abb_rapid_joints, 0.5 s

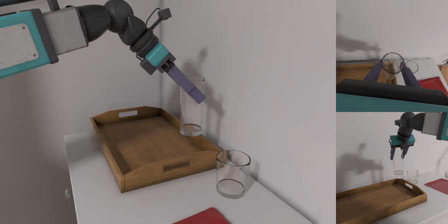R joints -16 103 49 -22 -63 -149, 768 114 218, 69 -15 -71, -20 -98 0, 63. Torso joints 715. Camera 433 -462 395, 39 86 -33, 91 -41 0
MoveAbsJ [-16.0,102.6,48.9,-21.8,-63.2,-149.4], vmax, fine, tool0;
g_MoveTo 62.6;
Set_torso [715.0];

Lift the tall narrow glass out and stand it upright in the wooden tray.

MoveAbsJ [-20.0,96.6,24.1,-14.4,-54.2,-159.6], vmax, fine, tool0;
g_MoveTo 52.5;
